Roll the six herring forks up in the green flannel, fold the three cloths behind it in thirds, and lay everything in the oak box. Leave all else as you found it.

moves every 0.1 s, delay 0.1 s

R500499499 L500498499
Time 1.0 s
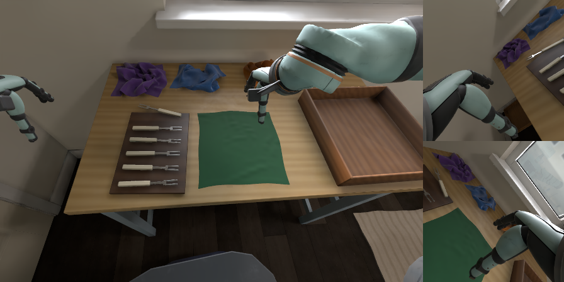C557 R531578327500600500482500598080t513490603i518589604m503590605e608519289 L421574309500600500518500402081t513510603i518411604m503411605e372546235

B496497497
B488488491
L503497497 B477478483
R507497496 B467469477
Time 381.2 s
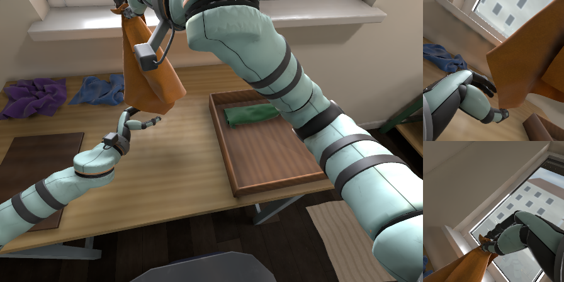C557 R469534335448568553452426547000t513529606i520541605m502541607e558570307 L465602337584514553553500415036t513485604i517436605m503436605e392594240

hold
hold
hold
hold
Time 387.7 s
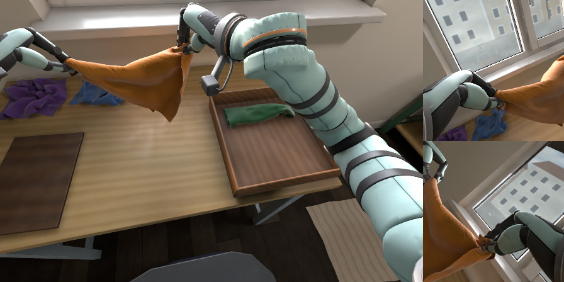C557 R491552339460578548450437559000t513529606i520541605m502541607e578578301 L437556327541581542515539409000t513465605i520458605m504462605e373526232

R494519498493499502500 L504461494506502514500
R491520497492498503500 L505459495506502514500e505485502
R488521497491497504500 L507458495507502514500e505485503
R486522497490496505500 L508458495508502513500
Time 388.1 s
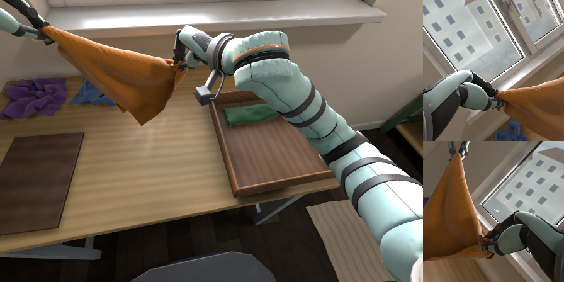C557 R487562338457582538450443565000t513529606i520541605m502541607e577583299 L438539325524584549503549413000t513465605i520458605m504462605e375520231

R487519497491497505500 L507465495507502510500
R490513497494498504500 L506474496506501507500
R495506498497499502500 L503485498
hold
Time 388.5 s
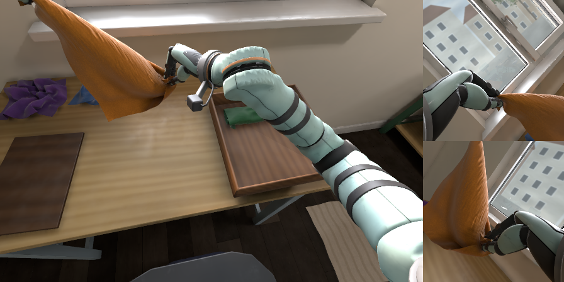C557 R481570337450582527451447570000t513529606i520541605m502541607e575588296 L440526324514582556494557418000t513465605i520458605m504462605e376516232

L501498499
hold
hold
hold
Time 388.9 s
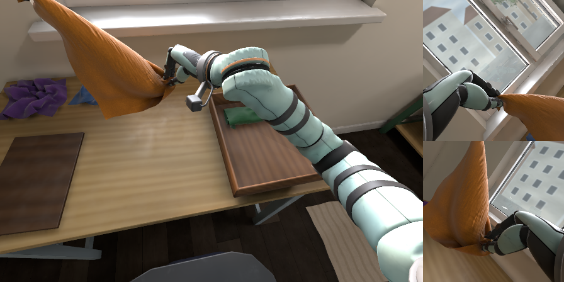C557 R481570337450582527451448570000t513529606i520541605m502541607e575588296 L440526324514582556494557418000t513465605i520458605m504462605e376516232

hold
hold
hold
hold
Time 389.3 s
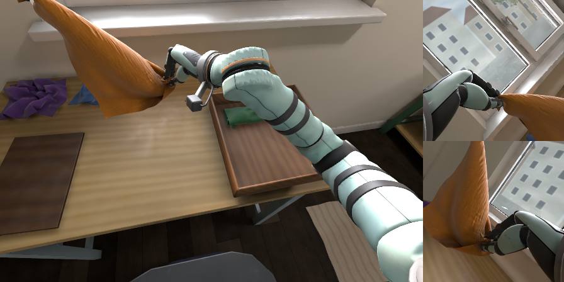C557 R481570337450582527451448570000t513529606i520541605m502541607e575588296 L440526324514582556494557418000t513465605i520458605m504462605e376516232

Rt501518494i497492496m502494496
Rt500512496i498497498m501499497
Rt500505498i499504500m501504498
Rt500502499i499505500m501505499
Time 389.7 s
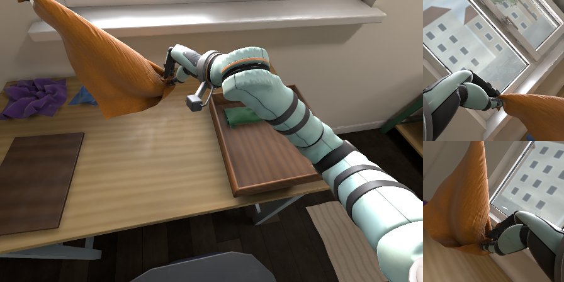C557 R481570337450582527451448570000t513530605i518543605m503542606e575588296 L440526324514582556494557418000t513465605i520458605m504462605e376516232

Rm501505499
Ri499503499
Rt499498500i500505500m500504500
Ri500503500
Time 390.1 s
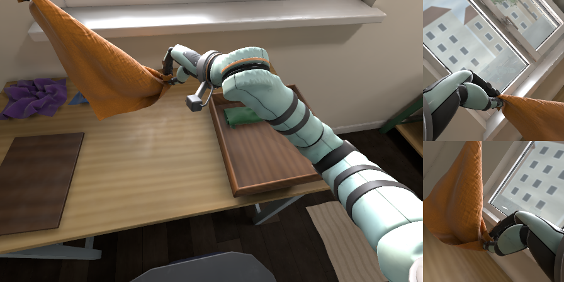C557 R481570337450582527451448570003t513531605i517547605m503548605e575588296 L440526324514582556494557418000t513465605i520458605m504462605e376516232

Rt500498500
hold
Rt500496500i500503500m500503500
hold
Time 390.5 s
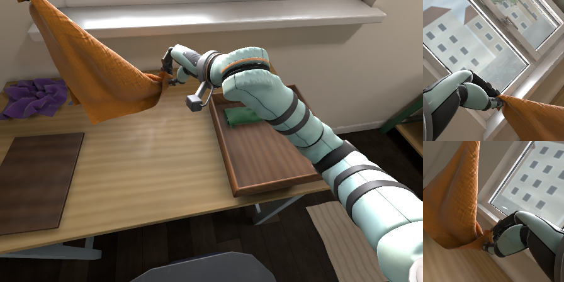C557 R481570337450582527451448570008t513529605i518550605m503550605e575588296 L440526324514582556494557418000t513465605i520458605m504462605e376516232

Ri500502500
hold
Rt500497500i500503500m500503500
hold
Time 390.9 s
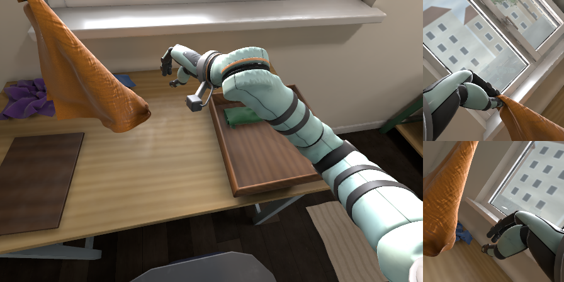C557 R481570337450582527451448570014t512526605i518553605m503553605e575588296 L440526324514582556494557418000t513465605i520458605m504462605e376516232

hold
hold
Rt500497500i500503500m500503500
hold
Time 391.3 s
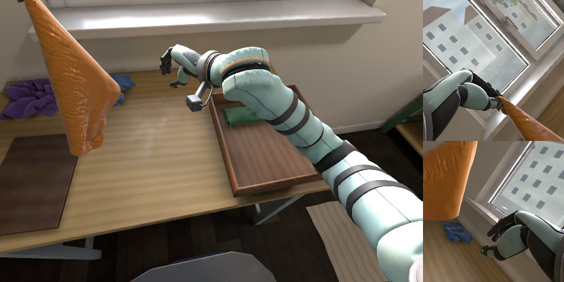C557 R481570337450582527451448570019t512523605i518556605m503556605e575588296 L440526324514582556494557418000t513465605i520458605m504462605e376516232

hold
hold
Rt501497500i500503500m500503500
hold
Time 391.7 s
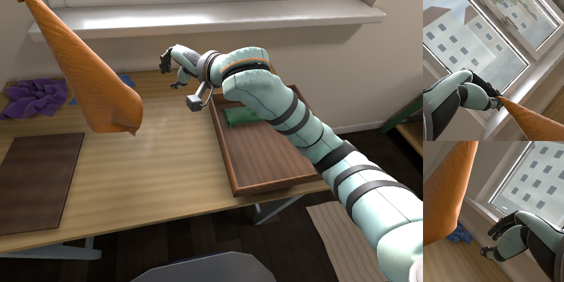C557 R481570337450582527451448570024t512521605i518558605m503558605e575588296 L440526324514582556494557418000t513465605i520458605m504462605e376516232

hold
hold
R502499499498500501500t500496500i500503500m500503500
R505499499495501502500i500503500
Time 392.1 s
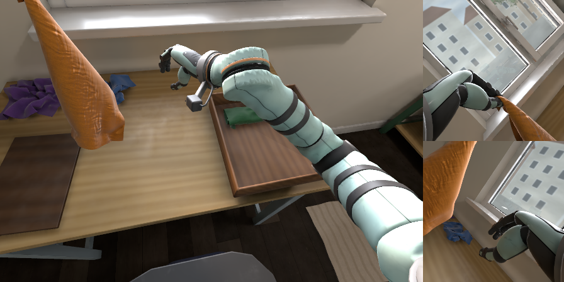C557 R481570337450582526451448570029t513519605i518561605m503561606e575588296 L440526324514582556494557418000t513465605i520458605m504462605e376516232

R509499499491503503500t500495500i500504500m500504500
R512500500487505505500t500495500i500504500m500504500
R514500500485507507500i500504500m500504500
R514500500486507508500t500497500
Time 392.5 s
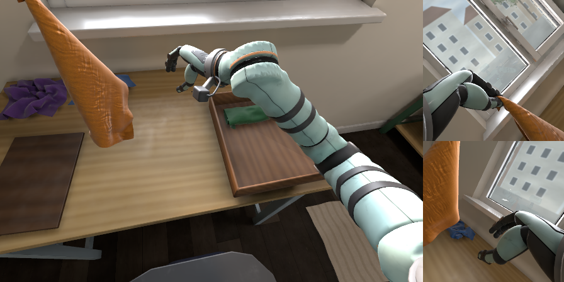C557 R485570337446582516458457580039t513513605i518565605m503565606e576589295 L440526324514582556494557418000t513465605i520458605m504462605e376516232

R513500500488507508500
R512500500489507507500
R512499500489506507500
R513501500490507508500
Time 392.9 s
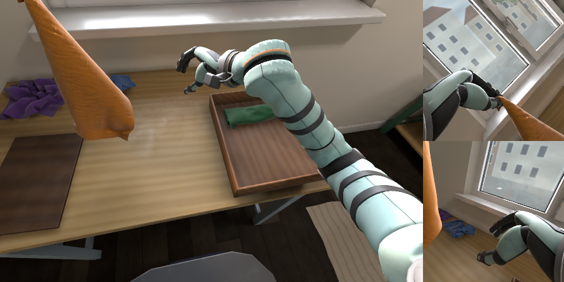C557 R490571337438578507472469591043t513511605i518567605m503567606e579591293 L440526324514581556494557418000t513465605i520458605m504462605e377516232

R515502500490508509500 L504498500500500501500
R504498501500500501500
L504498500500500500500
hold
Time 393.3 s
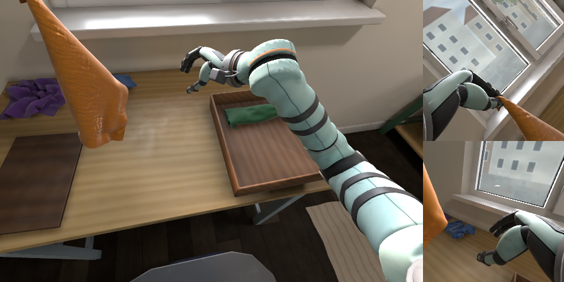C557 R492570338435576506474471592043t513511605i518567605m503567606e581591293 L440527325514582556494557418000t513465605i520458605m504462605e378516234

hold
hold
hold
Re504494503
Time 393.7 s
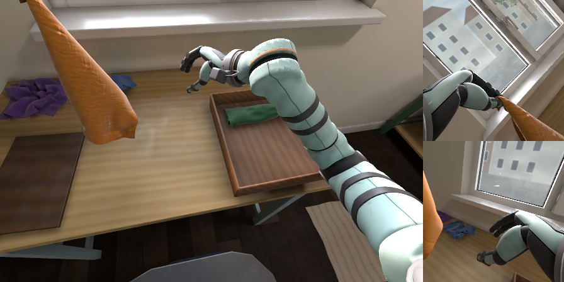C557 R492570338435576506474471592043t513511605i518567605m503567606e581591293 L440526325514581556494558418000t513465605i520458605m504462605e378516234

Re507491504
Re506491504
hold
hold
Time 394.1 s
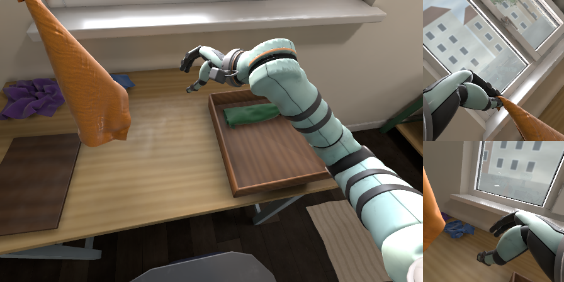C557 R491570337435576506475471592043t513511605i518567605m503567606e582588293 L440526324514582556494557418000t513465605i520458605m504462605e376516232

hold
hold
hold
R501498499
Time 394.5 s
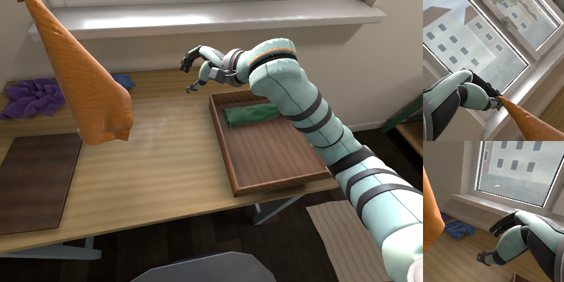C557 R491570337435576506475471592043t513511605i518567605m503567606e583588293 L440526324514581556494557418000t513465605i520458605m504462605e376516232

hold
hold
hold
hold
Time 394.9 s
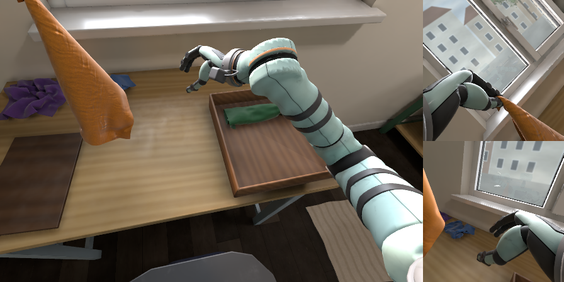C557 R491570337435576506475471592043t513511605i518567605m503567606e583588294 L440526324514581556494557418000t513465605i520458605m504462605e376516232

hold
hold
hold
hold
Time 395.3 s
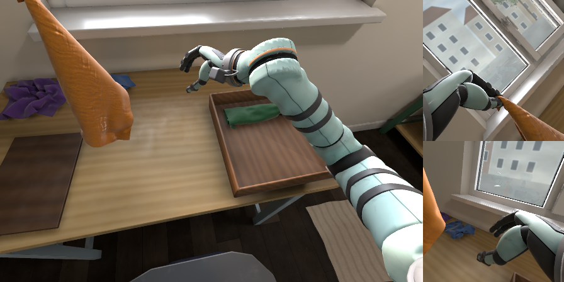C557 R491570337435576506475471592043t513511605i518567605m503567606e583588293 L440526324514582556494557418000t513465605i520458605m504462605e376516232

hold
hold
hold
hold
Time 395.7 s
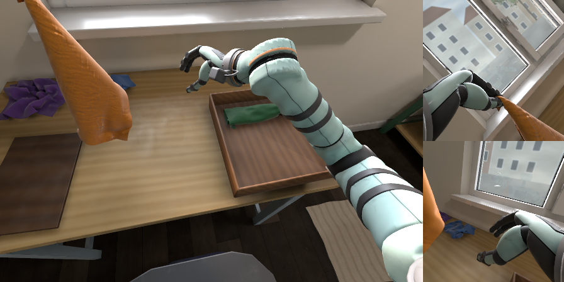C557 R491570337435576506475471592043t513511605i518567605m503567606e583588293 L440526324514582556494557418000t513465605i520458605m504462605e376516232

hold
hold
hold
hold
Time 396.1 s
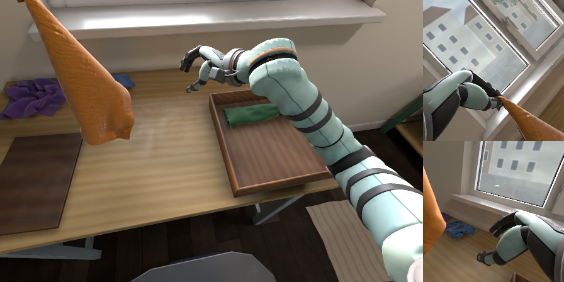C557 R491570337435576506475471592043t513511605i518567605m503567606e583588293 L440526324514582556494557418000t513465605i520458605m504462605e376516232

hold
hold
hold
hold
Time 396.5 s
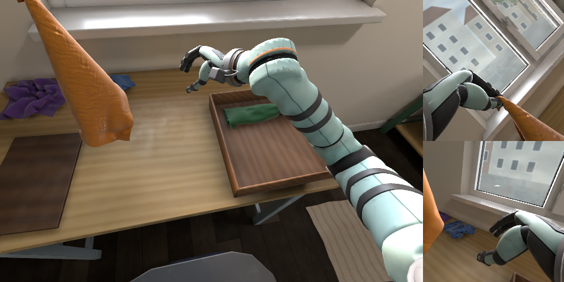C557 R491570337435576506475471592043t513511605i518567605m503567606e583588293 L440526324514582556494557418000t513465605i520458605m504462605e376516232

hold
hold
hold
hold
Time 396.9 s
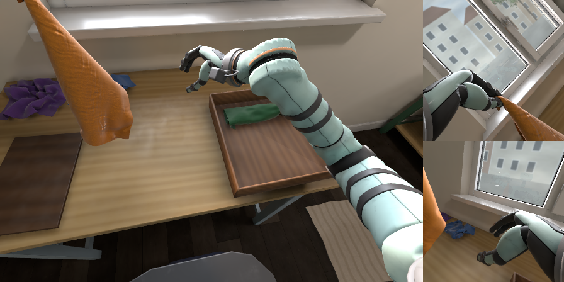C557 R491570337435576506475471592043t513511605i518567605m503567606e583588293 L440526324514582556494557418000t513465605i520458605m504462605e376516232

hold
hold
hold
hold
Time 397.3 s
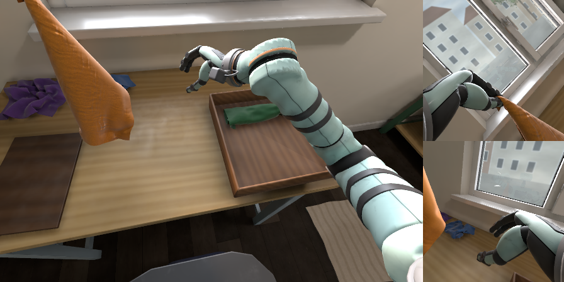C557 R491570337435576506475471592043t513511605i518567605m503567606e583588293 L440526324514582556494557418000t513465605i520458605m504462605e376516232

hold
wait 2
B499501500
B494508500
B485521500
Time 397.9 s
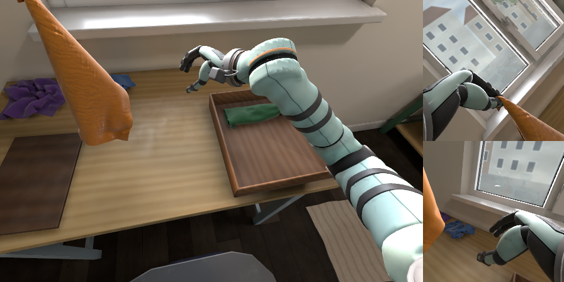C557 R491570337435576506475471592043t513511605i518567605m503567606e582588293 L440526324514582556494557418000t513465605i520458605m504462605e376516232

B476532500
B472538500
B472538500
B477532500
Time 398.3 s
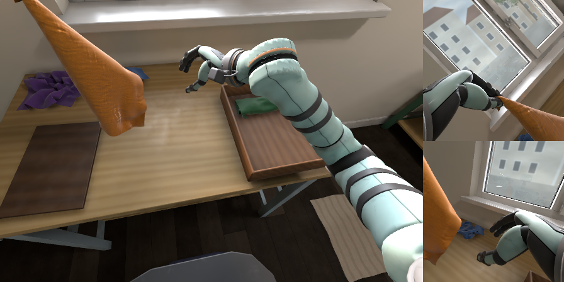C557 R491569337435576506474471592043t513511605i518567605m503567606e585588296 L440526323514581557494558419000t513465605i520458605m504462605e378516234

B486519501
hold
hold
hold
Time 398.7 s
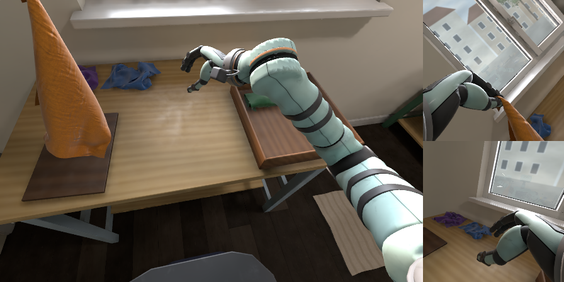C557 R492570338435576506475471592043t513511605i518567605m503567606e584588294 L441526325514581556494557418000t513465605i520458605m504462605e378516234

hold
hold
hold
hold
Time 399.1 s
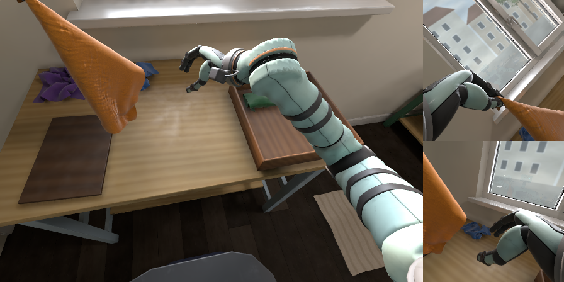C557 R491570337435576506474471592043t513511605i518567605m503567606e583588294 L440526324514581556494558418000t513465605i520458605m504462605e377516232

hold
hold
L501498499
hold
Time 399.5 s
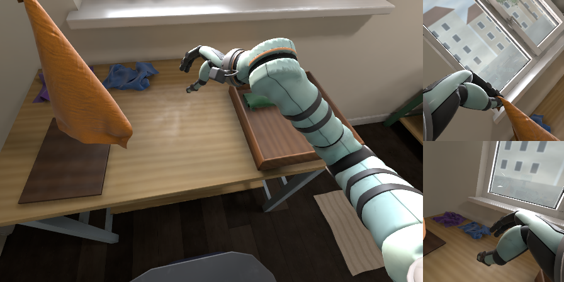C557 R491570337435576506475471592043t513511605i518567605m503567606e582588293 L440526324514582556494557418000t513465605i520458605m504462605e376516232

hold
hold
L501499499
hold
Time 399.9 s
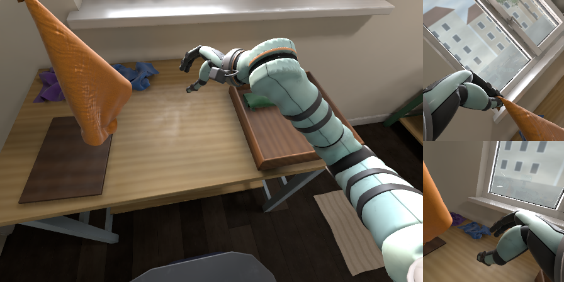C557 R491570337435576506475471592043t513511605i518567605m503567606e583588293 L440526324514581556494557418000t513465605i520458605m504462605e376516232

hold
hold
hold
hold
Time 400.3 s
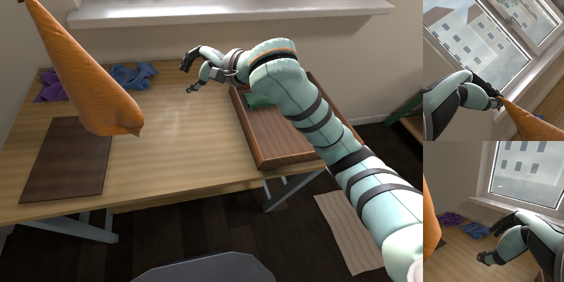C557 R491570337435576506475471592043t513511605i518567605m503567606e583588293 L440526324514582556494557418000t513465605i520458605m504462605e376516232

hold
hold
hold
hold
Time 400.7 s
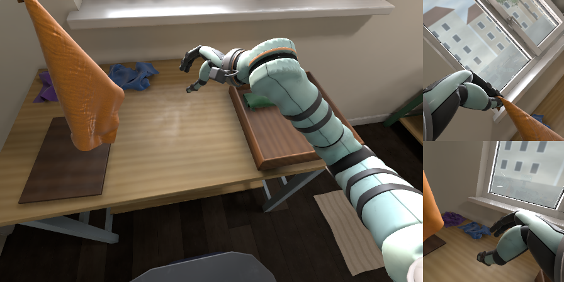C557 R491570337435576506475471592043t513511605i518567605m503567606e583588293 L440526324514582556494557418000t513465605i520458605m504462605e376516232

hold
hold
hold
hold
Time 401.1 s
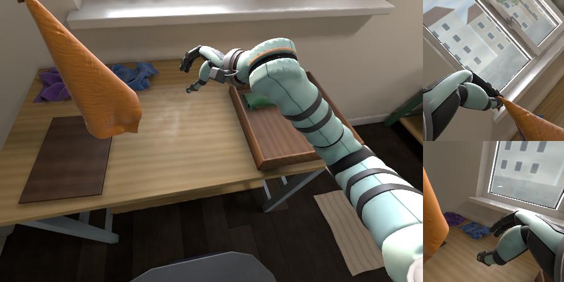C557 R491570337435576506475471592043t513511605i518567605m503567606e583588293 L440526324514582556494557418000t513465605i520458605m504462605e376516232

hold
hold
hold
hold
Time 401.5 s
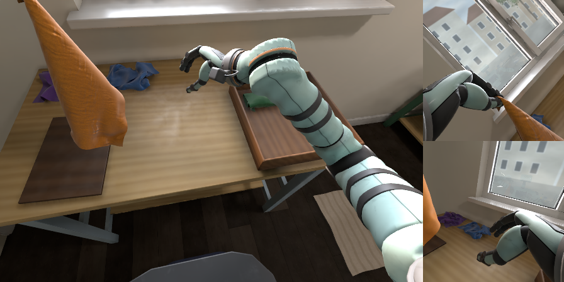C557 R491570337435576506475471592043t513511605i518567605m503567606e583588293 L440526324514582556494557418000t513465605i520458605m504462605e376516232

hold
hold
hold
hold
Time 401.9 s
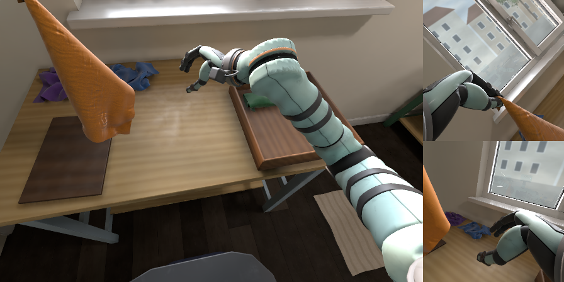C557 R491570337435576506475471592043t513511605i518567605m503567606e583588293 L440526324514582556494557418000t513465605i520458605m504462605e376516232

hold
hold
hold
hold
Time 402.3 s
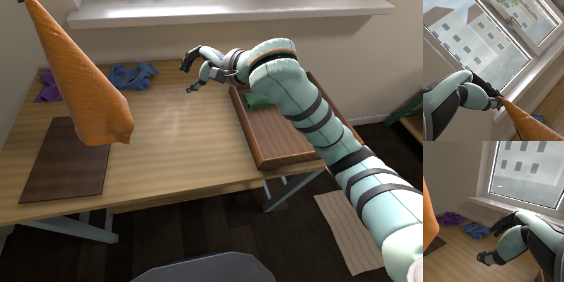C557 R491570337435576506475471592043t513511605i518567605m503567606e583588293 L440526324514582556494557418000t513465605i520458605m504462605e376516232

hold
hold
hold
hold
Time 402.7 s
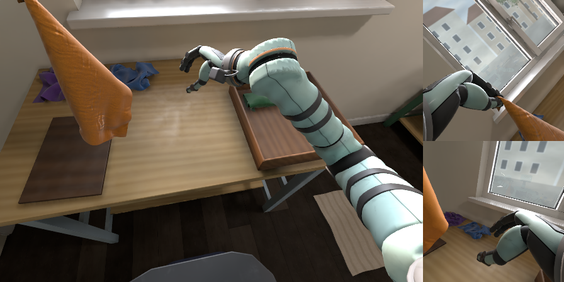C557 R491570337435576506475471592043t513511605i518567605m503567606e583588293 L440526324514582556494557418000t513465605i520458605m504462605e376516232

hold
hold
hold
hold
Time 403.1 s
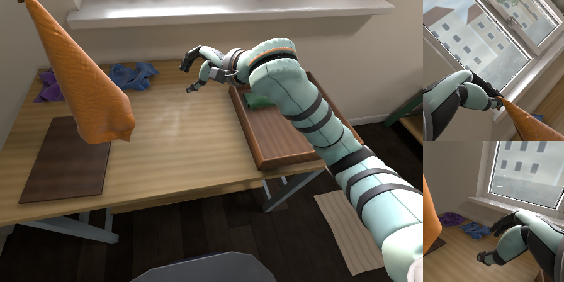C557 R491570337435576506475471592043t513511605i518567605m503567606e583588293 L440526324514582556494557418000t513465605i520458605m504462605e376516232

hold
hold
hold
R507497501501498498500t500501500i500499500m500499500 L498499509
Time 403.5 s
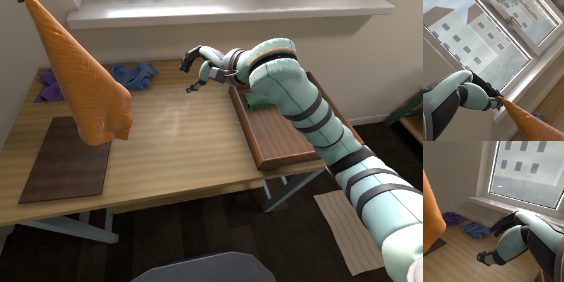C557 R491570337435576506475471592043t513511605i518567605m503567606e583588293 L440526324514582556494557418000t513465605i520458605m504462605e376516232

R514495504501495495500t500503500i500497500m500497500 L495501520
R521494507502492492500t500504500i500498500m500498500 L493503531500500501500
R527494509503490491500t500508499i500496500m500497499 L492504539
R530494509504489490500t500503500m500497500 L491505540501499502500
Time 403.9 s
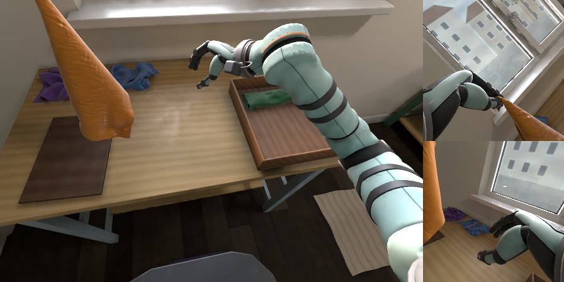C557 R498569340442581502464472589038t513514605i518565605m503565606e588584295 L437528335514582556493557418000t513465605i520458605m504462605e377517237

R530494509504489490500t500503500i500497500 L492505538
R528495508504489490500 L492505534501499501500
R528496508505488490500t500502500i500498500m500499500e511489499 L493506530501499501500
R529497509505488491500t500506499i500496499m500498499 L494507526501499502500e510503519
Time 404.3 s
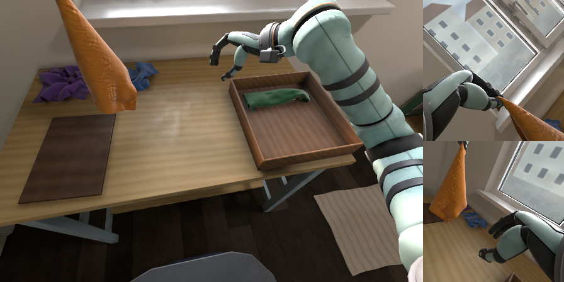C557 R511567344455589499445473579032t513518605i518562605m503563606e597575294 L433531351511582556493557418000t513465605i520458605m504462605e381520248

R529498509505489491500t500501500i500499500m500499500 L495508523e510504519
R529499508506489491500t500504499i500497499m500497499 L497507521500499501500e509505518
R528500508506488491500t500498500i500500501m500498500 L497508520500498501500
R528501508506488491500 L497509518500498502500
